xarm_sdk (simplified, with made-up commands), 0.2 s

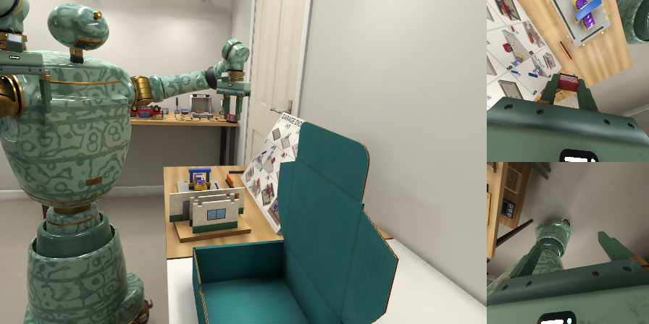R 340 -268 296, 0 0 -100, 0 -100 0, 110. L 493 322 249, 0 0 -100, -100 -4 0, 35. Base. Camera 1106 -563 410, -51 81 -29, 84 55 6
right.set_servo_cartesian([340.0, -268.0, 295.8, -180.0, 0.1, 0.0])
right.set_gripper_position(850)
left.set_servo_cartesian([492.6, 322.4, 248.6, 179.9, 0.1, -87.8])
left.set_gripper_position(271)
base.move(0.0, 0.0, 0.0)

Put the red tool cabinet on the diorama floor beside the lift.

right.set_servo_cartesian([339.7, -267.8, 295.9, -180.0, 0.0, 0.0])
left.set_servo_cartesian([492.4, 322.5, 248.7, 179.8, 0.1, -87.8])
left.set_gripper_position(235)
base.move(22.5, -22.9, 2.5)
